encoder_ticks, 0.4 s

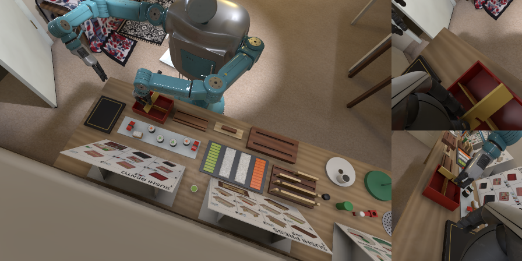R joints 61 84 -30 96 119 -87 -57, 453 -421 136, 0 0 -100, 34 94 0, 96, tips 15 -12 123, 21 106 124, 4 106 125. L joints 108 -10 -86 65 95 -79 -14, 483 -131 87, -1 36 -93, -1 93 36, 0, tips 15 -39 124, 22 -52 126, 4 -53 125. Torso joints 171. Base. Camera 879 235 969, -37 -9 -92, -39 92 7
2741,3001,1711,3137,3401,1057,1400,96,15,-12,123,21,106,124,4,106,125,3279,1929,1069,2793,3132,1148,1892,0,15,-39,124,22,-52,126,4,-53,125,171,0,0,2048

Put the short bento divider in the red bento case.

2741,3001,1711,3138,3400,1057,1401,96,15,-12,123,21,106,124,4,106,125,3273,1959,1063,2855,3103,1186,1927,0,17,-58,117,20,-38,120,4,-47,122,171,0,0,2048
